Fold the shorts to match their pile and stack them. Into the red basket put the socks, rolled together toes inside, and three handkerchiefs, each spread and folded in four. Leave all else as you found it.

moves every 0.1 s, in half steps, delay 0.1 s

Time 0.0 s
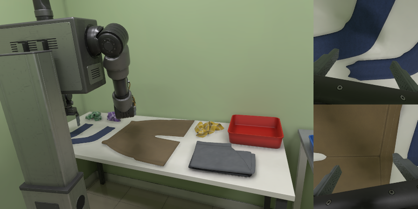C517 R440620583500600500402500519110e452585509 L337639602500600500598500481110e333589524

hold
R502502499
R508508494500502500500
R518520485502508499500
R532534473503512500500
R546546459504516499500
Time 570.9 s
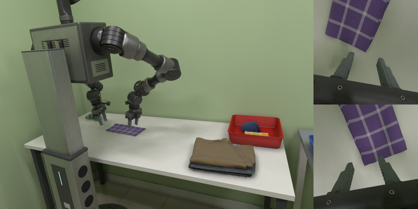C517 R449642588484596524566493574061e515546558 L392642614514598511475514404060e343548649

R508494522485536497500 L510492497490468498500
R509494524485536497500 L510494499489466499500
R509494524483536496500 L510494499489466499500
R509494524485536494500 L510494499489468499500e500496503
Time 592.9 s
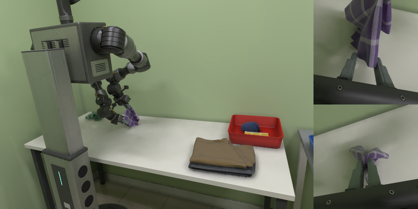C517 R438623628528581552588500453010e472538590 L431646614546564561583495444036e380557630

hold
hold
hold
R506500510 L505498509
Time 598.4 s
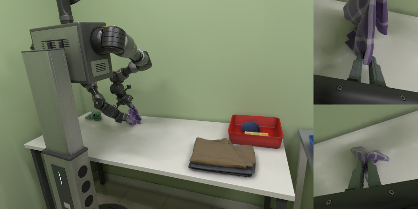C517 R442623636529579554588500453010e475536590 L437646621546564561583495444015e370564630

Le471534478
Le468536475
Le467538470
Le465540464
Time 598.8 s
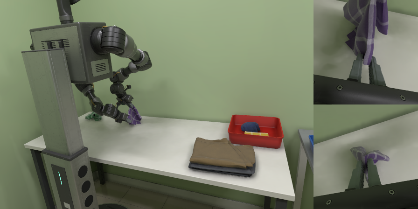C517 R442623636529579554588500453010e475536590 L437646621546565561583495444015e362572624

Le462542458
L500500500e460542455
Le462542451
Le461542444
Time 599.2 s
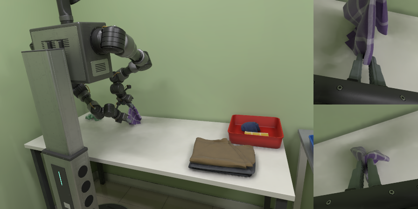C517 R442623636529579554588500453010e475536590 L437646621546565561583495444015e356578618

Le461540438
Le463536434
Le466536432
Le471532428
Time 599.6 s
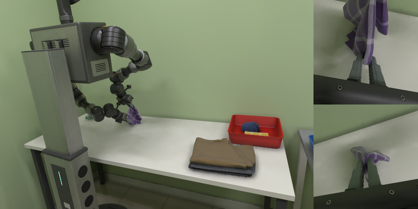C517 R442623636529579554588500453010e475536590 L437646621546564561583495444015e347588603

Le474530423
L500498497500500497513e477526423
R502498499498500501500 L488488486e478518443
R502492499497500503500 L478472474500500500500e479510468
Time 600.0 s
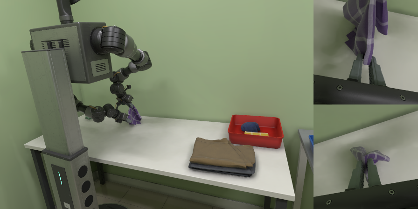C517 R442623636529579554588500453010e475536590 L437646620546564561583494444015e342593589

R503490500495500504500 L472462466e480504483
R503490500495502504500 L469462466e480504488
R509480495489508509500e511478504 L462464477503510500500
R514466488482518513500e516460510 L454466489506522498500
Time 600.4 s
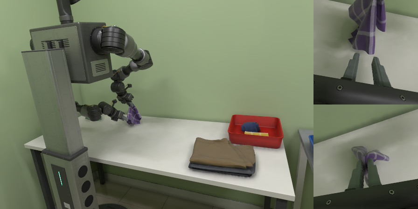C517 R442622636528581551588501452010e476534591 L431639614547564561582494443028e339593587

R517454486476524518500e519442513 L446468501507532499500
R516454484474526519500e519436513 L444468502507534499500
R514454486474526519500e522434510 L445468499507534499500
R514454483474526519500e522434508 L446468498506534498500
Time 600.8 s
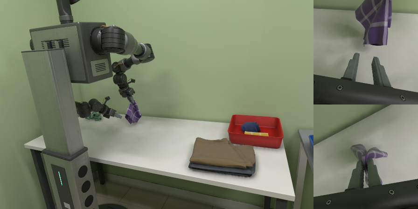C517 R445613633524591534579502439010e480524593 L421633614558562553569497427028e323590596

R516452482474526519500e522432505 L446466498506534498500
R516452482475526521500e523434502 L446468498506532498500
R511458483480526520500e526446497 L458472506506530492500
R506466482484528521500e534458490 L473478512505528488500
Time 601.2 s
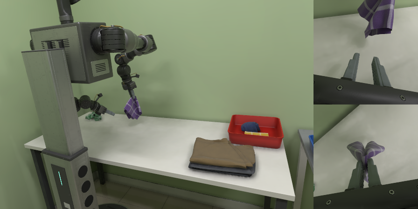C517 R449603630515598514565501424010e485509593 L409626613571558540549500413028e302577611

R503470479488528523500e537462488 L484480518506526482500e453442553
R505472481491528523500e540472485 L486482517505526481500
R505470481491528523500 L484480518505526481500
R502472480490530522500 L482484515503526482500
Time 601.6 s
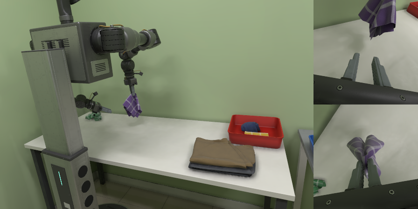C517 R449598626501600505549504413010e493504590 L406622617584547528533498406028e293567620

R502470480490530522500 L483480517503526482500
R501470483490530522500 L483480517505526481500
R503470482491528523500 L483480517506526482500
R503470482491528523500 L482482515506526482500
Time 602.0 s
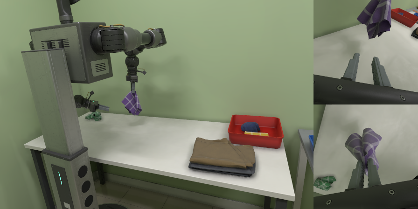C517 R449591622487599500530504405010e502503585 L403618620592535514516498401028e288559625

R503470482490528522500 L482480515506526482500
R501470483490528522500 L483482514503526482500
R497470484494530524500 L487482519500524479500
R494472484498532525500 L493484519499524477500
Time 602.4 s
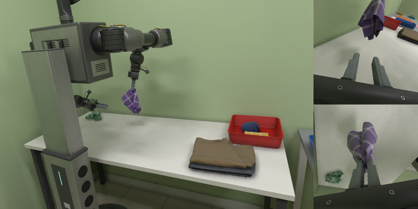C517 R450585619472596498510501401008e511505579 L399614623597523498498499400028e286554628

R493474485501532526500 L498484520496522477500
R493474485502530524500 L500482518496522477500
R493474485502530524500 L497482518496522477500
R493472485502530524500 L495484519496524477500
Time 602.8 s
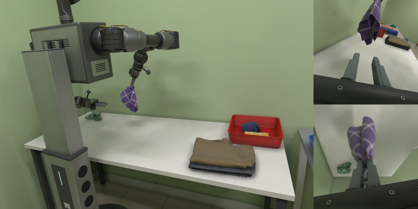C517 R448580616457590507488502401008e521509569 L399611627598507483483499401028e289554630

R493472488503532526500 L497484521496524477500
R494474490502530524500 L497486518496522480500
R497482490501520517500 L497490513498514486500
L500494506499506493500
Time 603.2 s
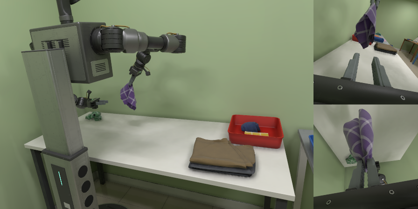C517 R447576614447583517470500405008e527513561 L398609631595495470470500405028e294556631

hold
hold
hold
hold
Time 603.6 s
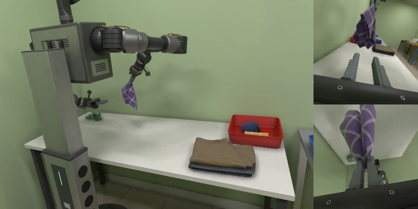C517 R447575614446582518469500405008e528514558 L398608631595493469469500405028e295557631

hold
hold
R500500500
hold
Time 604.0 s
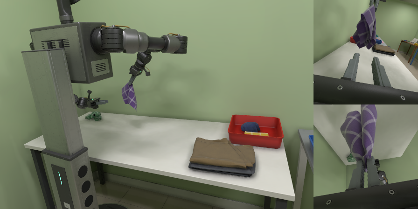C517 R447575614446582518469500405008e528514558 L398608631595493469469500405028e295557631

hold
hold
R502500499
hold
